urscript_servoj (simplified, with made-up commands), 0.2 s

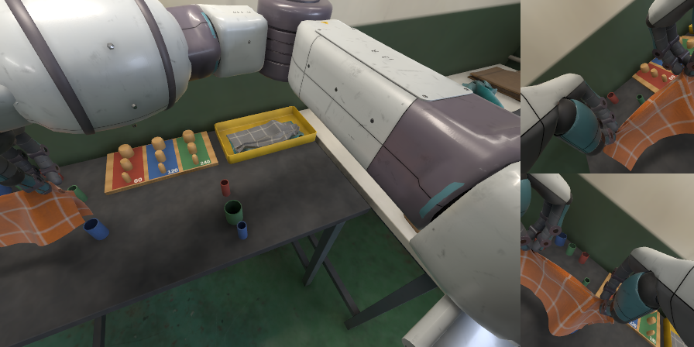R joints 122 15 -85 115 53 -100 95, 638 158 219, 6 0 -100, 100 0 6, 0, tips 22 52 153, 30 71 153, 5 63 156. L joints 110 78 -71 121 76 -61 26, 675 336 215, 5 -3 -100, -94 34 -5, 0, tips 23 -49 152, 34 -61 153, 7 -59 153. Torso joints 383. Head -32 49. Camera 220 -41 530, 56 -35 -75, -52 -85 0
right: servoj([2.1329, 0.2661, -1.4796, 2.0151, 0.9243, -1.7467, 1.6581])
right: rq_move(255)
right: set_thumb([0.022, 0.052, 0.153])
right: set_index([0.030, 0.071, 0.153])
right: set_middle([0.005, 0.063, 0.156])
left: servoj([1.9207, 1.3548, -1.2478, 2.1045, 1.3259, -1.0644, 0.4510])
left: rq_move(255)
left: set_thumb([0.023, -0.049, 0.152])
left: set_index([0.034, -0.061, 0.153])
left: set_middle([0.007, -0.059, 0.153])
set_torso([0.383])
set_head([-0.5505, 0.8495])

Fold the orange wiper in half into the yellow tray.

right: servoj([2.1280, 0.3445, -1.4692, 2.0761, 0.9205, -1.7450, 1.6362])
right: set_thumb([0.025, 0.082, 0.139])
right: set_index([0.029, 0.058, 0.147])
right: set_middle([0.006, 0.050, 0.149])
left: servoj([1.9343, 1.3053, -1.2572, 2.1393, 1.2733, -1.0803, 0.5330])
left: set_thumb([0.025, -0.072, 0.141])
left: set_index([0.029, -0.047, 0.146])
left: set_middle([0.007, -0.051, 0.149])
